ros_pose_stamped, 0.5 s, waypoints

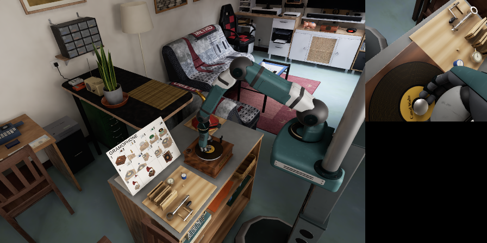R 529 44 157, 1 -60 -80, -2 80 -60, 42, tips 15 19 125, 24 75 126, 6 77 126. Base. Camera -7 891 1107, 52 -60 -60, -79 -61 -7
pose: {position: {x: 0.5293, y: 0.0435, z: 0.1572}, orientation: {x: -0.009, y: 0.948, z: -0.318, w: 0.002}}
gripper: {position: 0.0420}
thumb: {thumb_x: 0.0153, thumb_y: 0.0190, thumb_z: 0.1245}
index: {index_x: 0.0242, index_y: 0.0753, index_z: 0.1258}
middle: {middle_x: 0.0065, middle_y: 0.0767, middle_z: 0.1262}
base: {forward: 0.0000, left: 0.0000, turn_left: 0.000}

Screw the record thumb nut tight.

pose: {position: {x: 0.5254, y: 0.0429, z: 0.1563}, orientation: {x: 0.523, y: 0.791, z: -0.265, w: -0.175}}
gripper: {position: 0.0262}
thumb: {thumb_x: 0.0153, thumb_y: 0.0191, thumb_z: 0.1245}
index: {index_x: 0.0233, index_y: 0.0722, index_z: 0.1248}
middle: {middle_x: 0.0064, middle_y: 0.0682, middle_z: 0.1241}
